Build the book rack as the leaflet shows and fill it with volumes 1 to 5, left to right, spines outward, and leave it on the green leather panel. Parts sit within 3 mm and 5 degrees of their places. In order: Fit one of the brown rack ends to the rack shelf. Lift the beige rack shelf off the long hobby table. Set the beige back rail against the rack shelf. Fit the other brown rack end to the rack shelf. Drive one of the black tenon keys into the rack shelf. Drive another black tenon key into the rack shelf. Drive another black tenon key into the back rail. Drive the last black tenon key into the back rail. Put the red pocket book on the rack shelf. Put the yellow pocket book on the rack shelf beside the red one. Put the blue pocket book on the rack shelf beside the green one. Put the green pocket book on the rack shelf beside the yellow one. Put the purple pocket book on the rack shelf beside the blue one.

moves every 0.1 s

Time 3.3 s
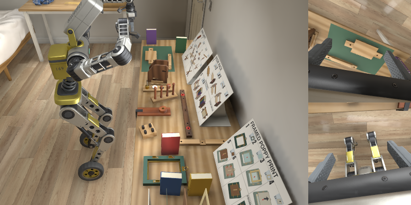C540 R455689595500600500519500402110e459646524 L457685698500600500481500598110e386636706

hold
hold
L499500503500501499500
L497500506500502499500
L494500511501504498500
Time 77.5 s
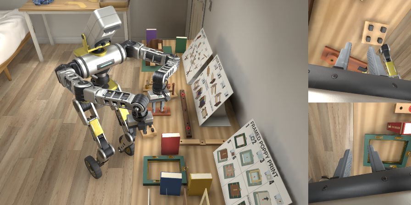C540 R481709446495599514597501526034e420663470 L504722500496600500404496471034e528684569

R472500475 L469531492522498506500e476495461
R480501482 L466534492524497506500e468497454
R490500491 L468532492523497505500e464501458
L472528493520498505500
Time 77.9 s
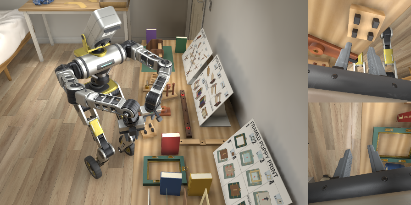C540 R474709439495599514597501526034e413663465 L490736497487594533406499466034e515683551

L479520494515499504500
L486514496510499503500
L493507498
hold
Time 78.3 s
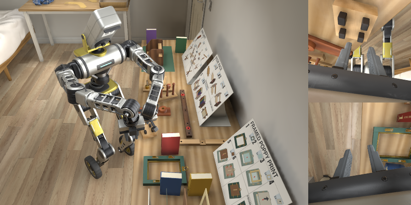C540 R474709439495599514597501526034e413662466 L485741496483588544406500465034e504687542

hold
hold
L500506501
L500512502
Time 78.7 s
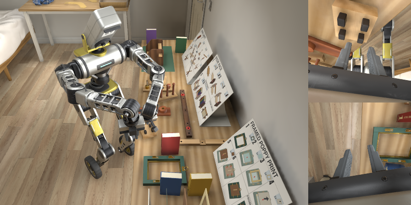C540 R474709440495599514597501526034e413662466 L485743496483588544406500465034e505687543

L500517503
L499518502500499500500
L499517502
L499514502
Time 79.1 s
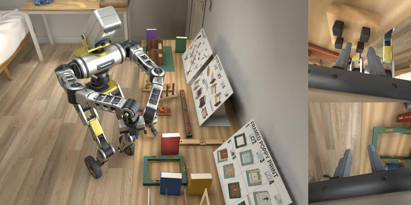C540 R474709440495599514597501526034e413662466 L484749497483588544407500464034e505692543

hold
L500502501
L500500500
L500500500500500500466
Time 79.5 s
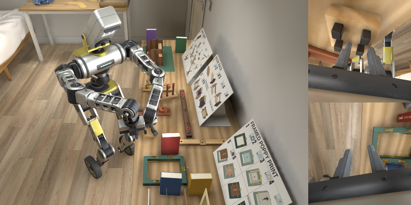C540 R474709440495599514597501526034e413662466 L484751497483588544407500464034e505693544

hold
hold
hold
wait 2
L500491500
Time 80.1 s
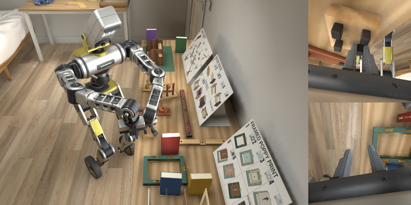C540 R474709440495599514597501526034e413662466 L484751497483588544407500465013e505693544

R500501501 L500481500
R502506508502500500500 L500474500e504484499
R505512517504499501500 L502471501e505480500
R509520529506498502500 L508469506e511473505
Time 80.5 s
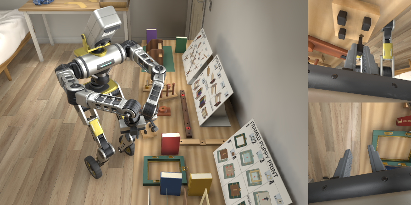C540 R474711442495599516597501526034e413664465 L484743497483588544406500465013e507687544

R513526539507498502500 L515468513e518469512
R515530545508498503500 L521465519e521466517
R515533548509497503500 L524462522e521466521
R516534549510497503500 L526461523e518465522
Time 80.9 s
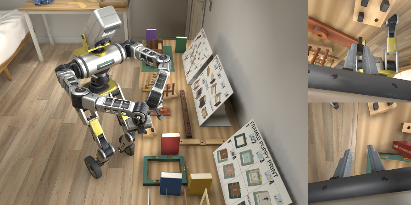C540 R480722458490596526596502529034e417670466 L491728503483588544407500465013e515673551

R515533548510497502500 L526462523e515467523
R515530546510498502500 L526463522e512469524
R513527541509498502500 L524466521e509473521
R510521531506498502500 L518474516
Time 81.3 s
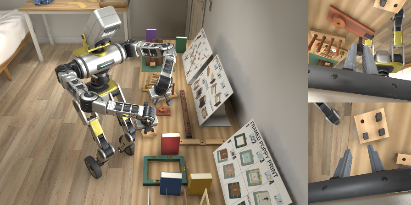C540 R487737481485590540594501534034e424680471 L503711514483588544407500464013e521659561

R507515520504499501500 L512482511
R503507510 L506490505
R501502503501500500500
L500500500
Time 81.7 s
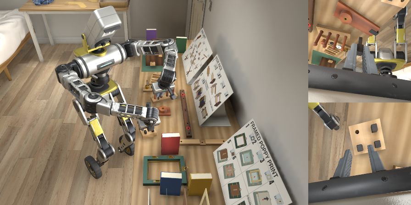C540 R489741486484589543594500535034e427683473 L507705517483588544407500465013e522657564

R500500500
R499501500
R499506500
R499512501
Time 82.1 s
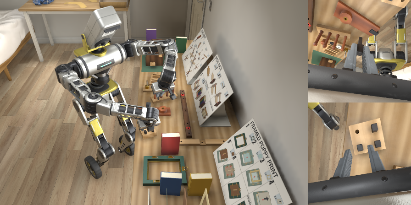C540 R488742486484589544594500535034e427683473 L507706517483588544406500465013e522657564

R499517502
R498519503
R498517503
R499513502
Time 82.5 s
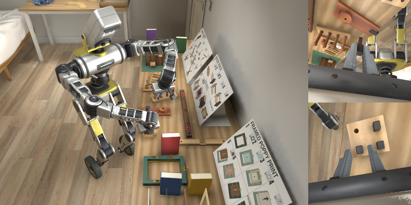C540 R488749487483588544594500535034e427687473 L507706517483588544407500465013e522657564

R500507501e502500501
hold
hold
R500500500500500500466
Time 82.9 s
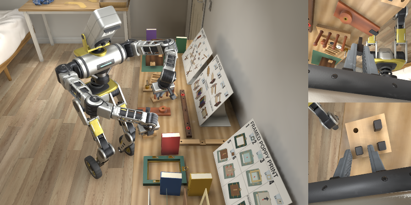C540 R488751488483588544594500535034e427687474 L507706517483588544407500465013e522657564

hold
hold
hold
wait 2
R500490500 L504500504500495500500
